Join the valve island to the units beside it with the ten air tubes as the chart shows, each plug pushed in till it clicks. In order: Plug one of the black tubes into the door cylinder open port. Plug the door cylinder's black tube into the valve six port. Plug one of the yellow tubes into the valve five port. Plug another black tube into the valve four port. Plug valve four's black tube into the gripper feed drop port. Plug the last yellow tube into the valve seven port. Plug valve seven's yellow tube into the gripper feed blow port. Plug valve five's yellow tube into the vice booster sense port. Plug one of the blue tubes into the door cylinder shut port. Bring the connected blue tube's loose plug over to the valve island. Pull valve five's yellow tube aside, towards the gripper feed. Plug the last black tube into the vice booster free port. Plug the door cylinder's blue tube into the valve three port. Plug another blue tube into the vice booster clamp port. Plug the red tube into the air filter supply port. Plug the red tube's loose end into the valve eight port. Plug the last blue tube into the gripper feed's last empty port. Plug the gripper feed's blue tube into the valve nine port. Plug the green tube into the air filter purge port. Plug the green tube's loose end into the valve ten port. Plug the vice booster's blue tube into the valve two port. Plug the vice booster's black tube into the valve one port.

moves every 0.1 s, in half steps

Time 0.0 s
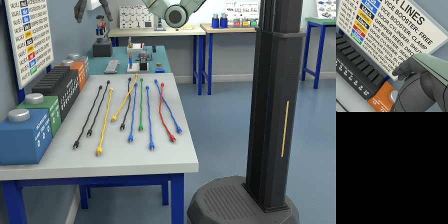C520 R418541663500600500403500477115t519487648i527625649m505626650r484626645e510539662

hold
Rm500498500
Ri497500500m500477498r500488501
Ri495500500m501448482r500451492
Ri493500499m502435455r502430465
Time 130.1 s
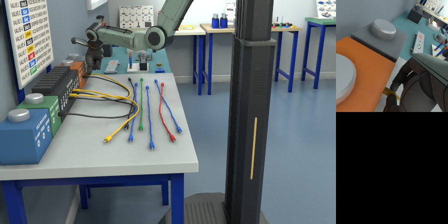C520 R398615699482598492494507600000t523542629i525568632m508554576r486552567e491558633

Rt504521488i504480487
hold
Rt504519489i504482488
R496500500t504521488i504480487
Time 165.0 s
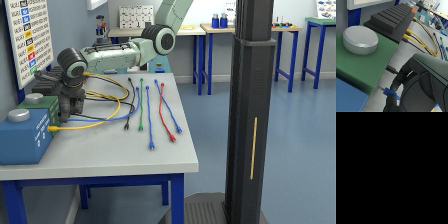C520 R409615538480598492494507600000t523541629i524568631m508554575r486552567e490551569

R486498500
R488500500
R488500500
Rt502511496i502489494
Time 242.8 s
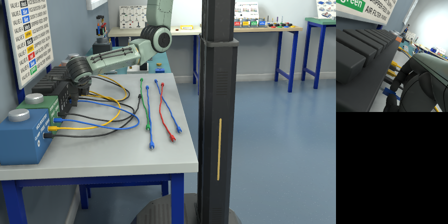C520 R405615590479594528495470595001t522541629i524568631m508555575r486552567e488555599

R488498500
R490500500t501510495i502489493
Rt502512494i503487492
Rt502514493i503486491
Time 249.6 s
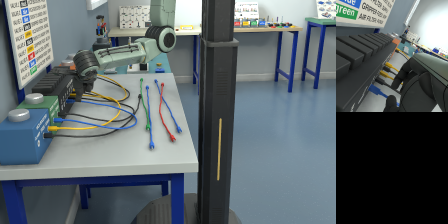C520 R412608586476594525490472595005t522539629i524574631m508552589r487548580e494555604

R557468460492464500500t500496500i499503500
R560478452492464500500
R558484448494462498500i500502500
R556488446494462498500
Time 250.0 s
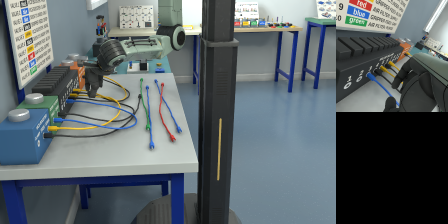C520 R424602576471595513464476590010t522535629i523577631m508553589r487548580e503556615

R556488444492462498500
R556488444492462496500
R556488444492462496500
R556488444492462494500
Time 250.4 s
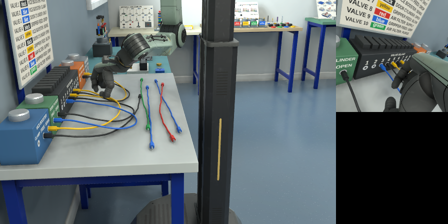C520 R437599563470596501440481577011t522535629i524577631m508553589r487548580e504555623

R556488442492462494500
R556488444492462494500
R556488444492462494500
R556488442494460494500
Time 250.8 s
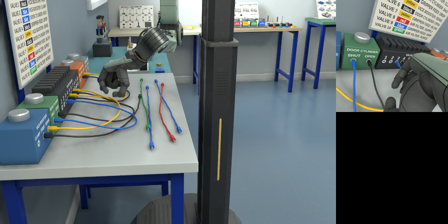C520 R449597551475596488420487558011t522535629i524577631m508553589r487548580e502554628

R556488442494460492500
R556488442494462492500
R556486442494462492500
R556486442496462492500
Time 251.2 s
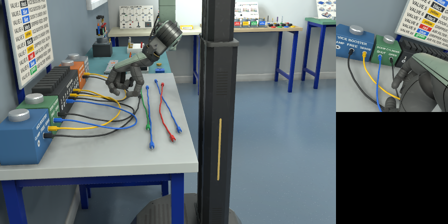C520 R462594538484597480406492533011t522535629i524577631m508553589r487548580e499554628

R556488442496462492500
R554488440496462492500
R550488444496464492500
R546488449496468492500
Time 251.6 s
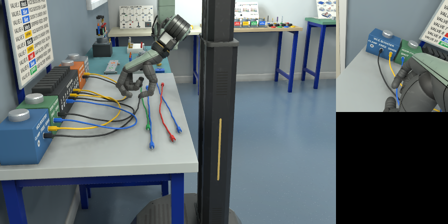C520 R473591526494597476401497510011t522535629i524577631m508553589r487548580e497554625

R541490455498478494500
R535492463498486496500
R521496477
R508498492
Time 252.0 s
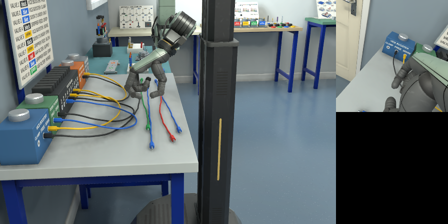C520 R481589517501597474400500495011t522535629i524577631m508553589r487548580e497555621

hold
hold
R498502502
R500510500e500510500
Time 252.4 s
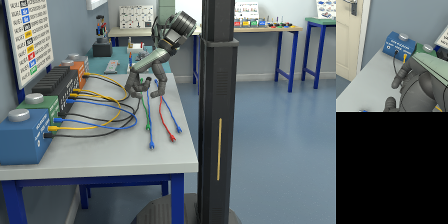C520 R482589517502597474400500495011t522535629i524577631m508553589r487548580e497555621

R500526500e500526498
R500540500e500538500
R500548500e500542502
R500550500e500542502
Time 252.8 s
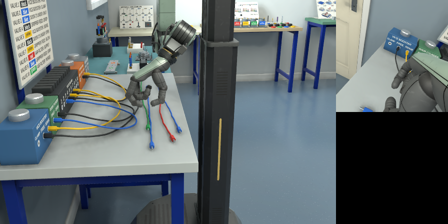C520 R482598517502597474400500495011t522535629i524577631m508553589r487548580e497562621

R500544500e500542500
R500530500e500542496
Re500526496
hold
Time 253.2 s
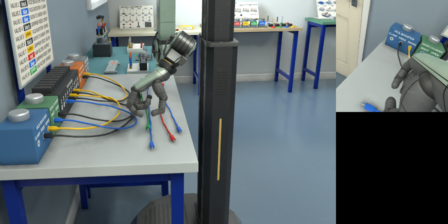C520 R482604517502597474400500495011t522535629i524577631m508553589r487548580e497570621

hold
hold
hold
R506528494
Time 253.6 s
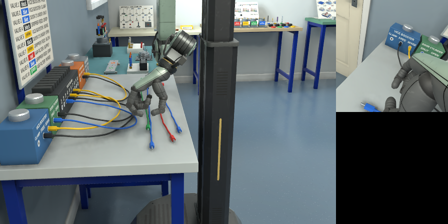C520 R482604517502597474400500495011t522535629i524577631m508553589r487548580e497570621

R512554488502500502500
R514558488
R512548490
R506528496
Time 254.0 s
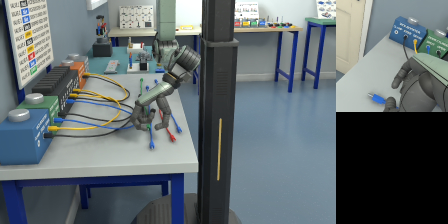C520 R484616515500597475400499495011t522535629i524577631m508553589r487548580e497570619

hold
hold
R500518490
R503536478498498498500
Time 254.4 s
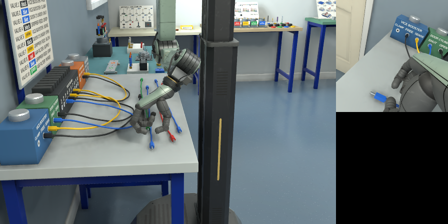C520 R485619513501597475400500495011t522535629i524577631m508553589r487548580e497570618

R503540478498496500500
R500534486
R500526494
R500520500
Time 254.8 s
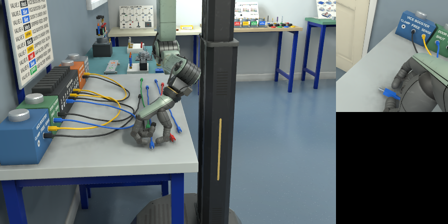C520 R485626511501597474400499493011t522535629i524577631m508553589r487548580e498571616

hold
R500502500
hold
Rt500504500i500496500
Rt500505500i500495500
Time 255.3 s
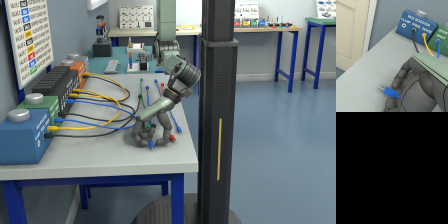C520 R485627511501597474400499493010t522536629i524577631m508552589r487548580e498571616

Ri500495500
Ri501494500
Rt500501500i501495500
Rt500501500i501494500
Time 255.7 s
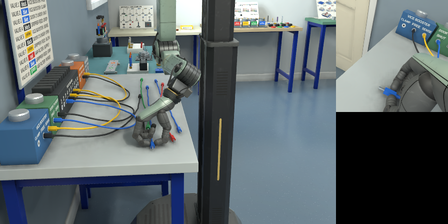C520 R485627511501597474400499493002t522540629i524570631m508552589r487548580e498571616

Rt500499499i500499499
Rt500501498i500498498m500500498r500500498
R500492500t501503498m500500496r500500496
R500478500t501504499i501496499
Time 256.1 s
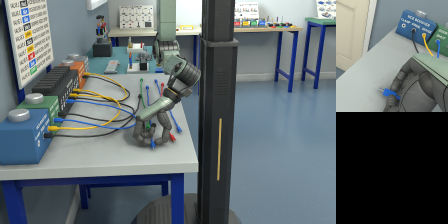C520 R485626511501597474400499493002t522540628i525568630m508553588r487548578e498571616

R500462500t501504499m500500496r500500496
R500450500i501495498m500500496r500500497
R500458500t500504499m500500496r500500497
R500480500t500505499m500500496r500501497
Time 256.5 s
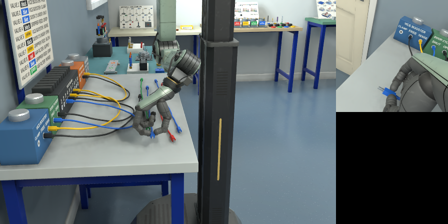C520 R485617511501596474400500493001t523540628i525568631m508553582r487548573e498571616

Rm500500496r500501497
Rt500503499i500497499
Rr500501499
R508496488500504498500t501505498i501495498m500500501r500501500
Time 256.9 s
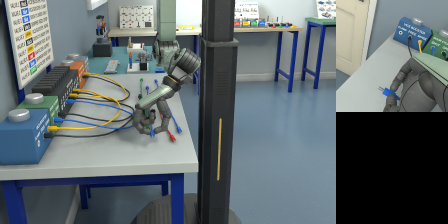C520 R485617511501597474400499493001t522541629i524568631m508553579r487550571e498571616

R521490469502512498500t501508496i502492495m500501501r500501500
R530486451502522498500t501510496i502490495m500501499r500501499
R534484441502530498500t501510495i502490494m500501498r500501498
R522480437502536498500t501511495
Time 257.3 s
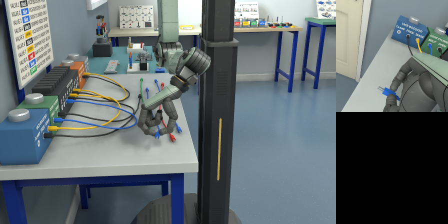C520 R490614502499597474400501509001t523541629i525568631m508554578r487551570e501570601

R504476436502538496500i502489494
R482478439502538496500t501511494i502488493
R462480447502538496500t501512494m500500501r500500501
R447484460500536496500i501487492r500499501
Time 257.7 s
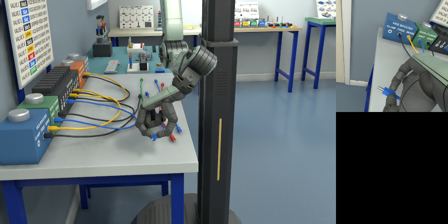C520 R487610489494597477407503537000t523541629i526567631m508554578r487551569e505566578

R437486472498536496500t501513494i501487492
R428488484496536496500t502514493
R422490493492536498500i503486491
R420492503488536498500
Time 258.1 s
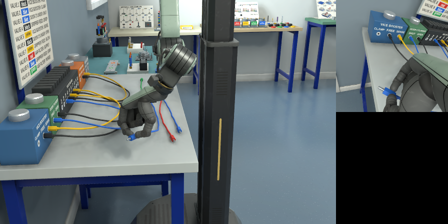C520 R472607484490596476421507561000t522541629i524568631m508554578r487550570e501562568

R422494509486536498500t502515492i503485490
R424496514486534498500
R425498516488534498500t501516491i502484489r500501499
R427498516488536496500
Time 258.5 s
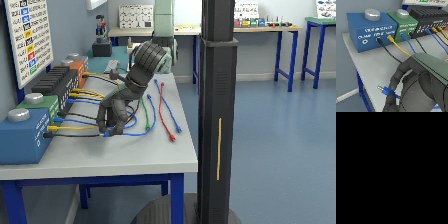C520 R456607486486594470438515577000t523541629i527567631m508554578r487550570e494562567

R427500516490536496500t502517491i501483489m500500498
R429504516492536496500i503482488r500500499
R434508514494536496500t503518490
R438510512498536494500
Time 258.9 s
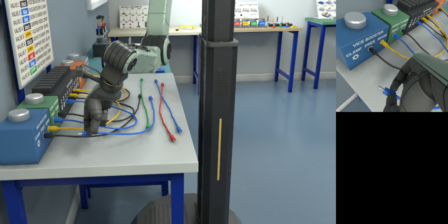C520 R440607489481593467462523589000t522541629i524568631m508554577r487551569e487559564

R444514510502536492500t503519489i504481487
R454518505508532492500m500500499r500501499
R464520501514526490500
R472520499516518491500
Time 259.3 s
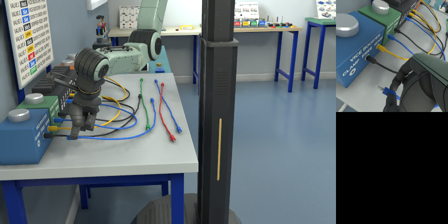C520 R429611491479595476487521597000t523542628i525568631m508554576r487552568e478552554

R476520499516512493500
R484514501512506496500
R492504502504502498500
R498500502t502518491i503482488
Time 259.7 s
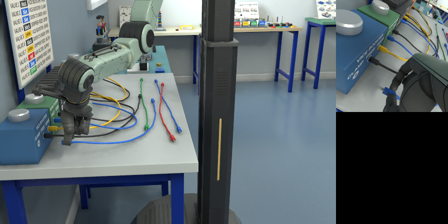C520 R424615492482598488496512599000t523542628i525568631m508554576r487552567e473546547

Rt501513493i502486491m500501499r500500499
Rt501509496i501490494m500501498
Rt501508496m500500499
hold
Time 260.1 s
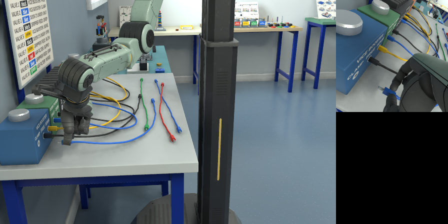C520 R424615492482598487496512599001t522541629i524568631m508555574r487552566e473546547

Rm500500501r500500501
hold
R492500500
R468500499500498502500
R452500498
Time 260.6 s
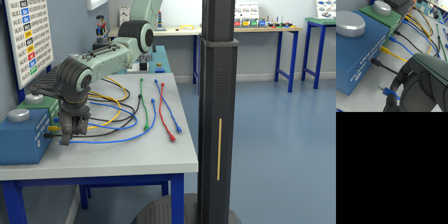C520 R421615492481597487495512599001t522541629i524567631m508555575r487552567e472545546

R450500498500498502500t501509496
R462500499500498504500t502512494i503488492
R482500501t502514493i503486491
R496498500
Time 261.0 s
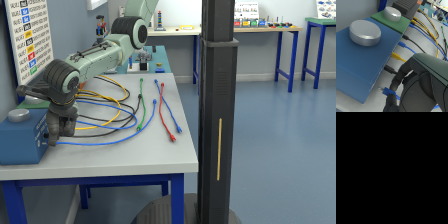C520 R413615492480597487494512599001t523541629i526567631m508555575r487552567e468541545

Rt501509496i500490494r500500499
hold
hold
hold
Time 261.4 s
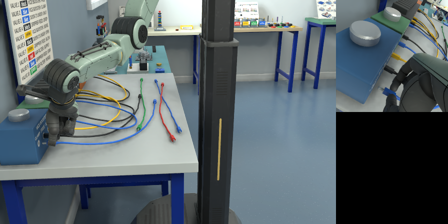C520 R413615492480597487494512599001t523541629i525567631m508555575r487552566e468541545

hold
R494498500
R486498498
R484500497
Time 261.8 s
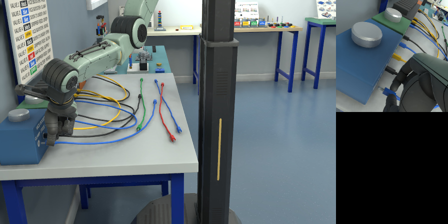C520 R412615491480597487494512599001t523541629i524567631m508555575r487552566e467540544

R488500500
R488498500
R488498500
R490500500r500500501
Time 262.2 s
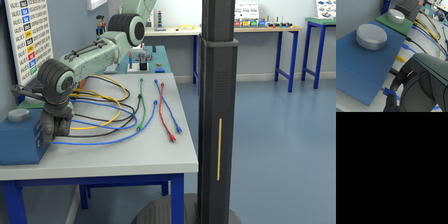C520 R410615491480597487494512599001t522541629i524567631m508555575r487552566e465539543

R494500500t502512494i502488492
Rt502514493i503486491
Rt503516492i504484490
Rt503518491i504483489
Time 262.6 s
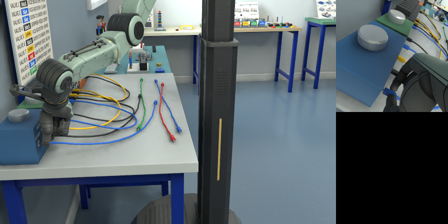C520 R409615491480597487494512599001t522541629i524567631m508555575r487552567e465538543

Rt503520489i504481487
hold
R496500500t503518490i504482488
R494500500t502514493i502486491
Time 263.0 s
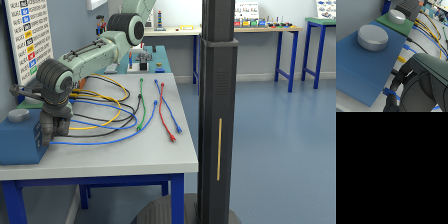C520 R409615491480597487494512599001t523541629i525567631m508555575r487552567e465538543

Rt501505498i501495497
Rt499499500i498500500
Rt500499500
Rt501498500i498501499
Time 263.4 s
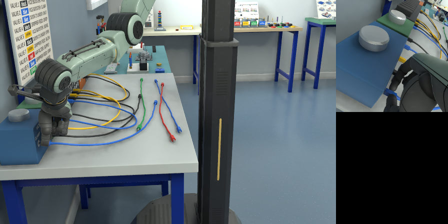C520 R408615491480597487494512599002t522541629i526568632m508555575r487552567e465538542

R500500500i499501499
Rt500496500i499503499
Rt500495500i498508500m500499504r500498503
Rt500497500i499507500m500499507r500497507
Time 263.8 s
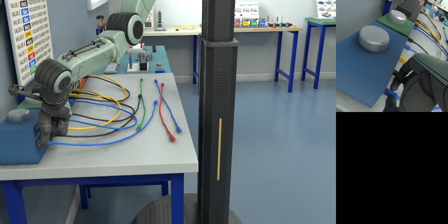C520 R408615491480597487494512599007t522537629i524572631m508554576r487552568e465538542

Ri499504500r500497508
R504500500t500501500m499500507r500498508
R520502501500502498500m499500507
R532504501i500501500m500499506r500500504
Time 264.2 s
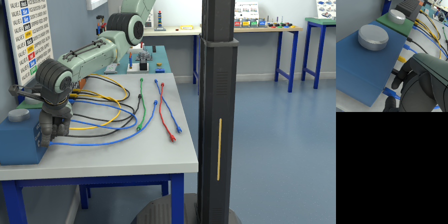C520 R410615491480597487494512599009t522537629i523576631m508553585r487548578e465538542

R524504501m500499504
hold
hold
Rt500501500i500498500m500500501
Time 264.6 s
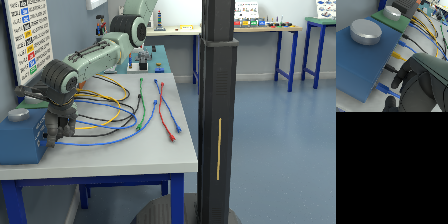C520 R413616491480597487495512599008t522537629i524576631m508552589r487548580e467540543

Rt500504500i501495500
hold
Ri501495500
Ri500495500
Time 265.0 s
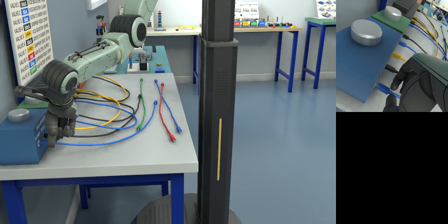C520 R413616491480597487495512599002t523540629i525571631m508552590r487548580e467540543

Rt500502500i500495500
Rt499503500i500495500
Rt500504500i501495500
Rt500504500i500500499
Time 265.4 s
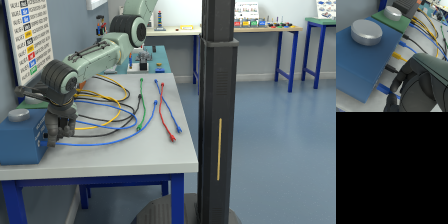C520 R413616491480597487495512599000t522543629i525566631m508552590r487548580e467540543

Rt500504500i500501499
Rt500500499i500498499
Rt501502498i501494498m500500498r500500499
Rm500500497r500500498
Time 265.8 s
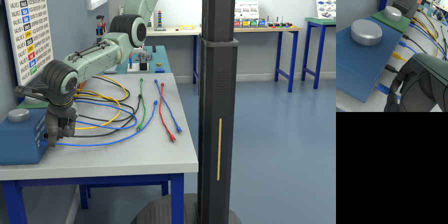C520 R413616491480597487495512599000t522545629i525565631m508552589r487548580e467540543

R488496500r500500497
R478492499m500500498
R470490495
R466490491t500504498i501495497m500500498r500500499
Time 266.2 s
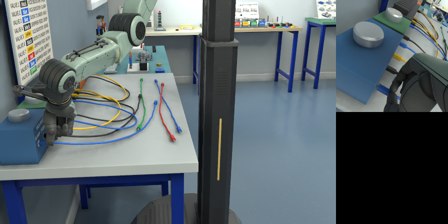C520 R411615491481597488494511599000t523545628i525565631m508552586r487548577e465538542

R470490493i501494497r500501498
R470488497t500504498m500500498
R468492505498502502500i502491495
R468496509t500503499i502490494r500500499
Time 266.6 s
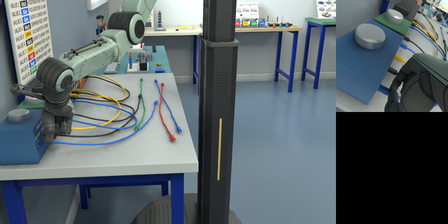C520 R411614491482598488495511599000t522549626i524566632m508552584r487549575e465538542

R470500505t501503499i502490494m500500499
R474504501t501503499i502490494r500500499
R490504498t501504500m500500499r500500499
R504504496t501504500i502490494m500500499
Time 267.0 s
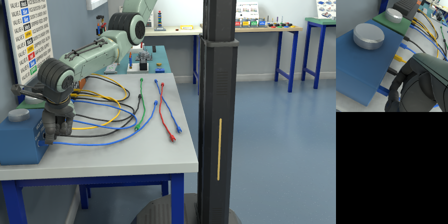C520 R411615491480597488495512599000t523550625i525564632m508552583r487549574e465538543

R508504496i502489493m500501499r500500499
Rt501506498m500501499
R504502498500498498500t501507497i503488493m500500499r500501499
R504502496m500500499r500501499
